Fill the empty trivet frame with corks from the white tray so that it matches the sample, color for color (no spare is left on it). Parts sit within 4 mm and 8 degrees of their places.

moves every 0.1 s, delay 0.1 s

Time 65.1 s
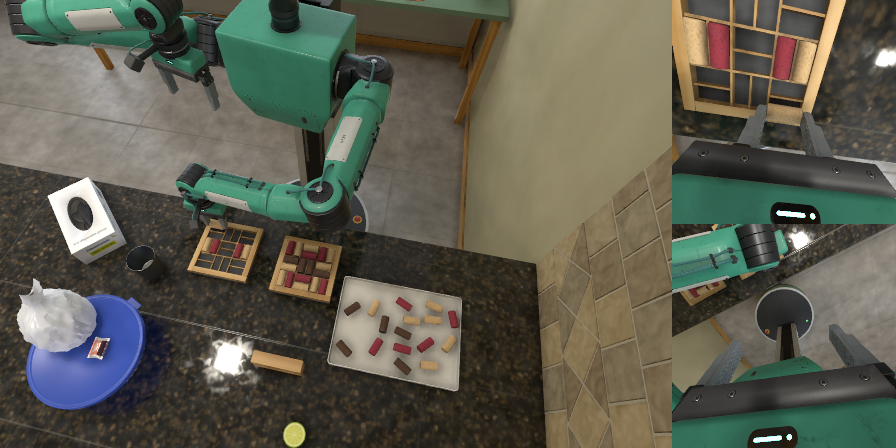C560 R419657425500600499411500545110e336627456 L412754395500600500402500521044e497676364

L501507500
L501505501
L502503500500500500510
L502501500500500500509
hold
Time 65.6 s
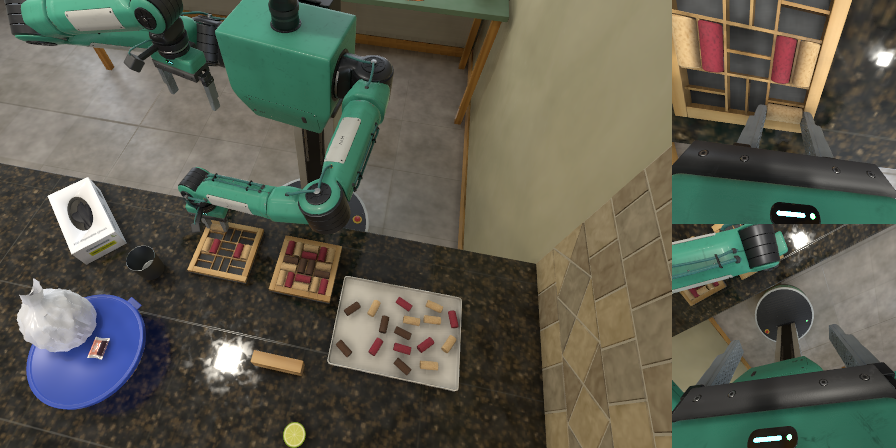C560 R419657425500600499411500545110e336627456 L412757395500600500402500521048e496677364

hold
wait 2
L501492501
L503485500
L511479496
L522476492500501500500
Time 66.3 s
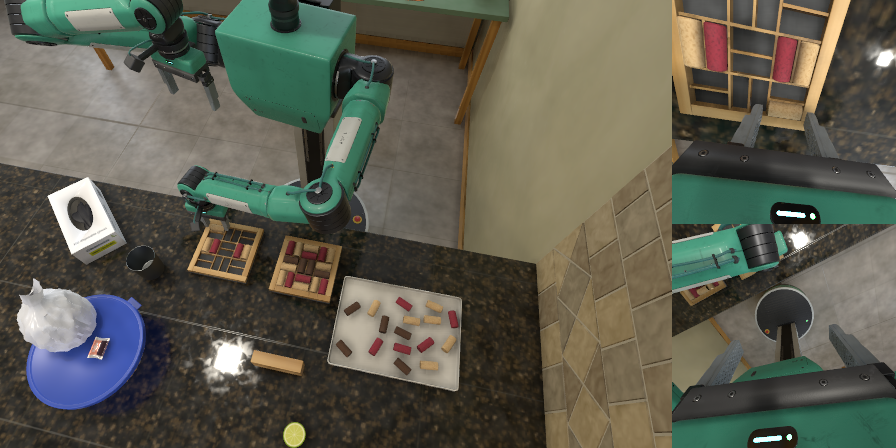C560 R419657425500600499411500545110e336627456 L412755395500600500402500521053e497676364

L536479487500502500500e536484492
L546484482500503500500
L550488480500504500500
L551492479500505500500
L550494479500505500500e554495500
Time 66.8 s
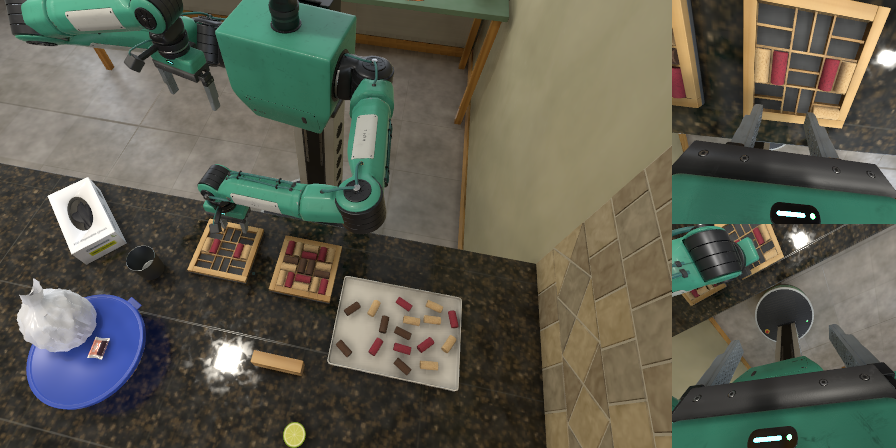C560 R419657425500600499411500545110e336627456 L432745387500600500403500526053e519669360

L550495480500505499500e554494503
L550496480500505499500e554496506
L550498479500505499500e553498510
L550499479500505499500e552498513
L550498480500505499500e552500516
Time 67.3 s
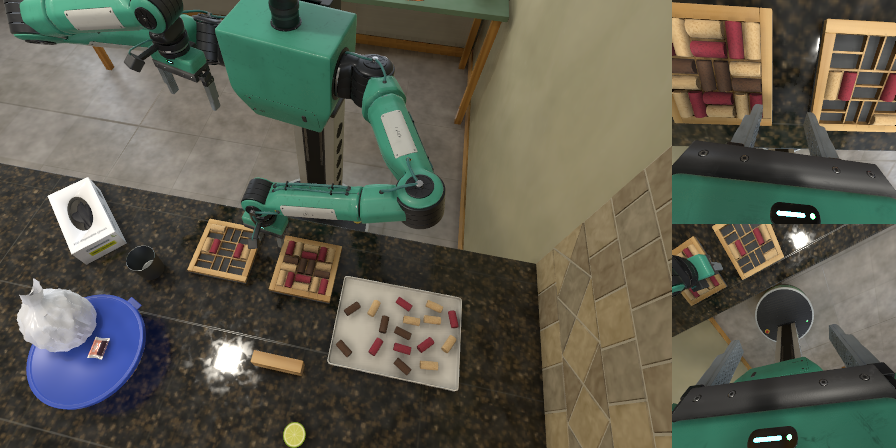C560 R419657425500600499411500545110e335627456 L459743375499600500406499535053e549666363

L550497479499505499500e549500518
L551500480500505499500e548502521
L550500480500505500500e544502523
L549500480499505500500
L549499479499505499500
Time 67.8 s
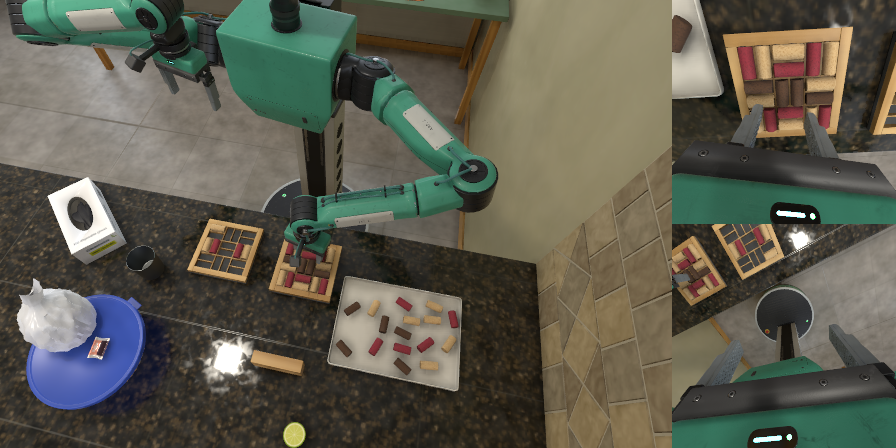C560 R419657425500600499411500545110e335627456 L487743363499600500410499544053e577667374

L550500480500505499500
L549500480500505499500
L550501480500505499500
L550501480499504499500e524501525
L549502480499504499500
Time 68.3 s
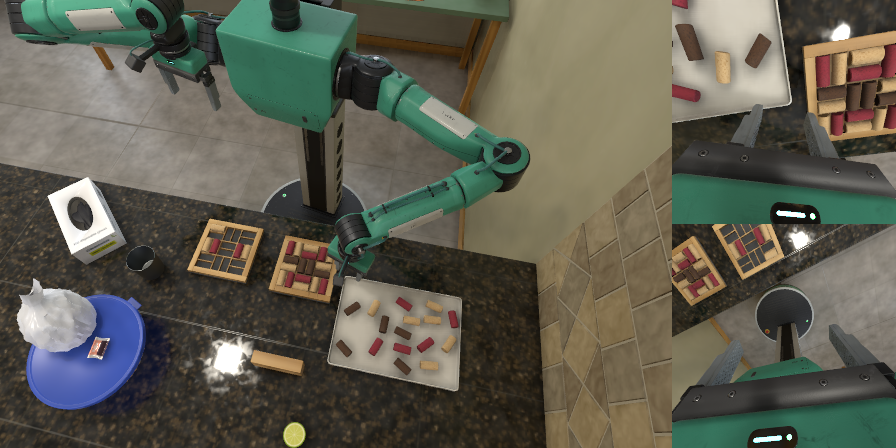C560 R419657425500600499411500545110e335627456 L514743351499600501415499553053e597670390

L548504480500505499500
L549506480500505499500
L547508481499504499500
L542510483499503500500
L531513488
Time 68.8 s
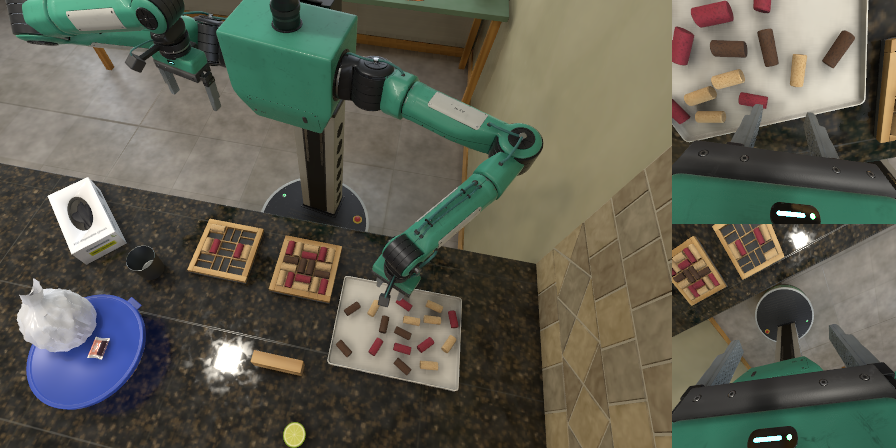C560 R419657425500600499411500545110e335627456 L541747340500600500420500560053e608672402

L521516492
L510514496
L502509500
L499503501
hold
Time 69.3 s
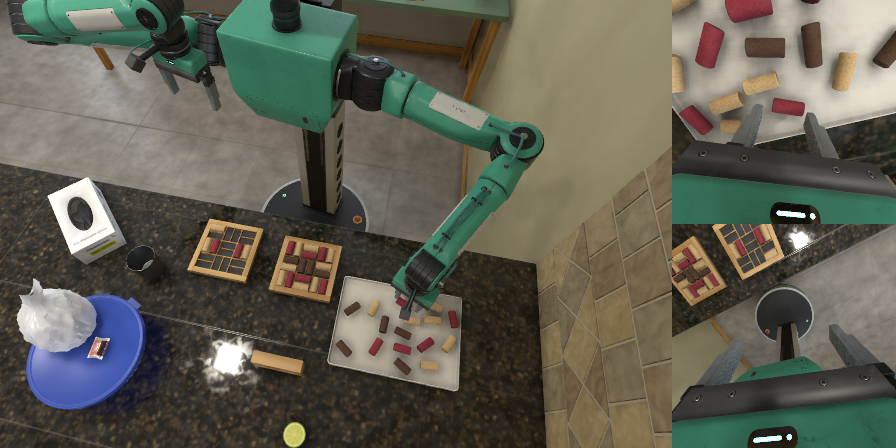C560 R419657425500600499411500545110e335627456 L551754335499600500421499561053e609674404

L499499502
hold
hold
hold
L498498501
L497498502
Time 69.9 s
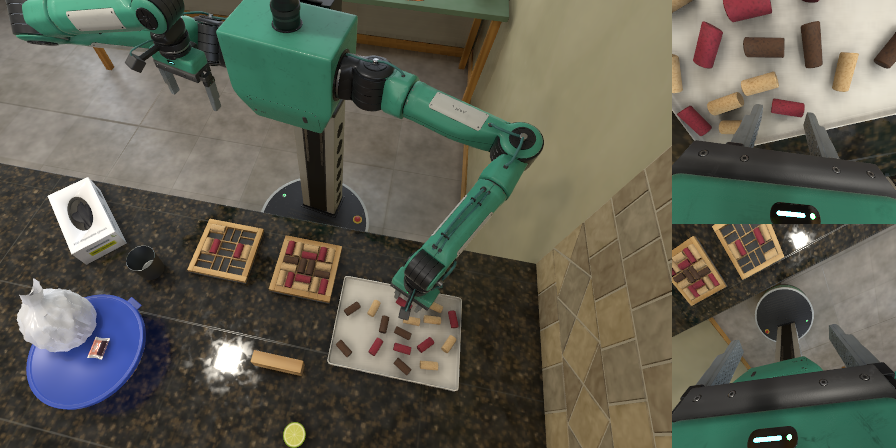C560 R419657425500600499411500545110e335627456 L551755335499600500421500561053e609674404

hold
hold
hold
L499503502e498498496
L498507504500499500500e498498496
L498509503
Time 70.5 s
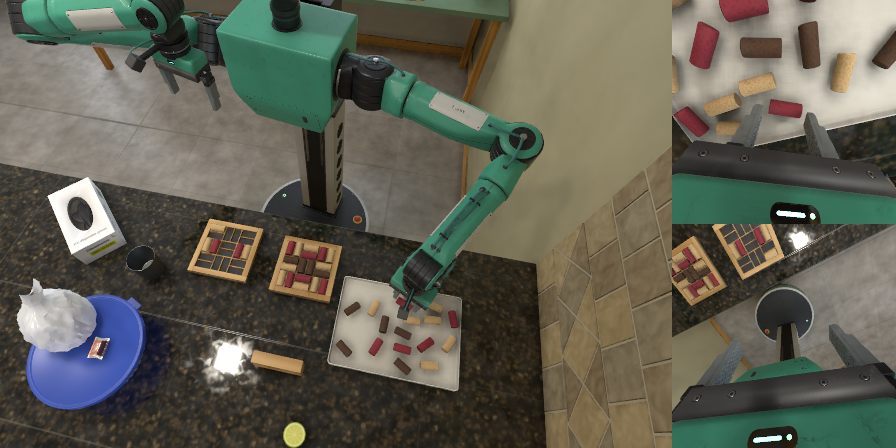C560 R419656425500600499411500545110e335627456 L550756336499600500421500561053e609674404

L499509502
L500505501
L500502501
hold
L499500502
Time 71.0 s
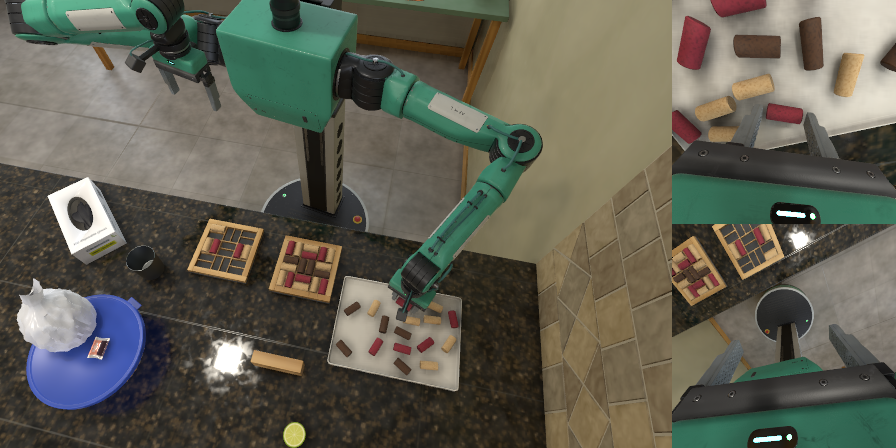C560 R419657425500600499411500545110e335627456 L550760336499600500420499560053e608674403

L499499502500500499486
hold
hold
hold
L500499501500500500494
hold
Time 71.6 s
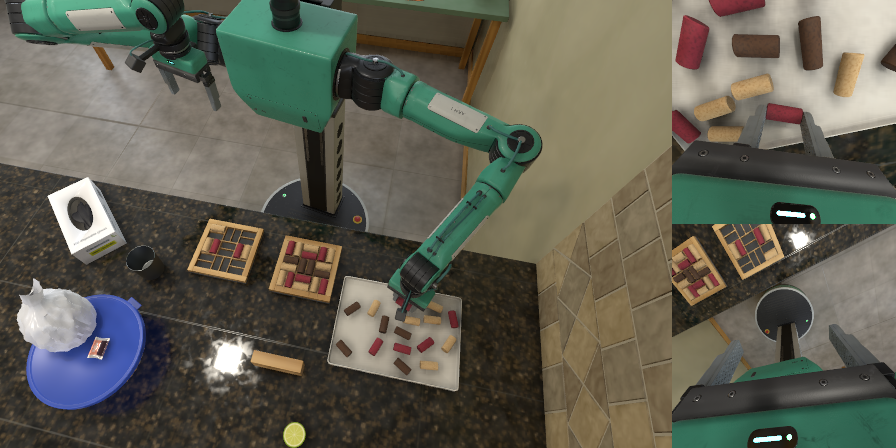C560 R419657425500600499411500545110e335627456 L550760336500600500420500560044e608674402

hold
hold
L499492501499500500506e501505502
L499484502e503504503
L495474504e502499503
L487466506e499494499
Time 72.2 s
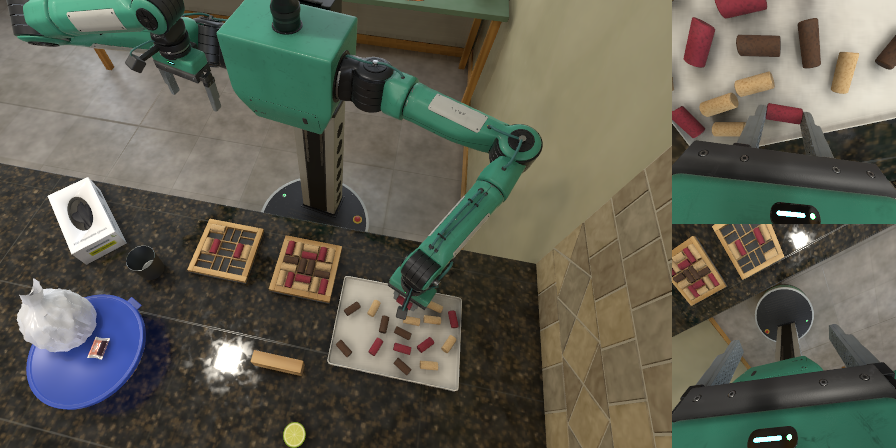C560 R419657425500600499411500545110e336628456 L550755336500600500420500560044e609675404

L473469511501498500500e495494493
L459475516501497500500e490495485
L451482519500496500500e485494480
L449487520500495501500e483493478
L449490521501495501500
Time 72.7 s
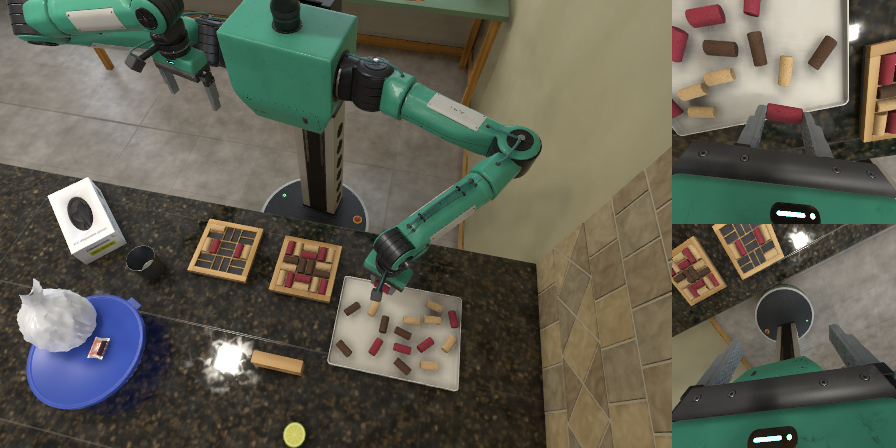C560 R419657425500600499411500545110e335627456 L531742343500600499417501556044e606672399

L449492521501496500500
L448495521500496500500
L447496520500495501500e468495470
L448497521500495501500e466493471
L448497521500495501500e462494471
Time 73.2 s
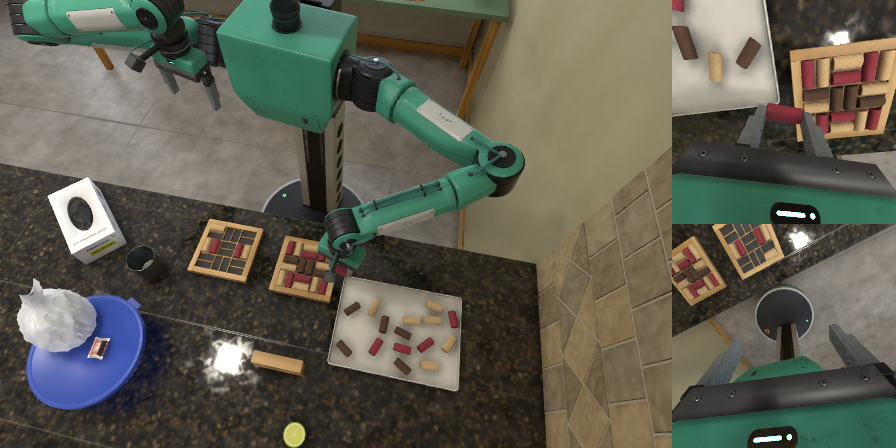C560 R419657425500600499411500545110e336627456 L503739354500600500412500548044e592669384

L448497521500495501500e459495472
L448498521500495501500
L448499521500495500500
L448499520501496500500
L448499520501496501500e449499480
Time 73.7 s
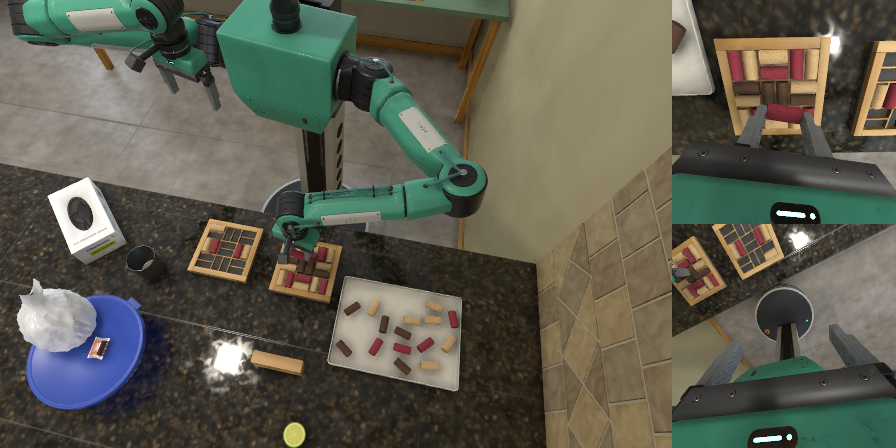C560 R419657425500600499411500545110e336627456 L474739365501600500408501540044e568667370

L449500521500495501500e448498484
L449501521499495501500e445499487
L449501521500495501500
L449500520500495501500
L449503521500495501500
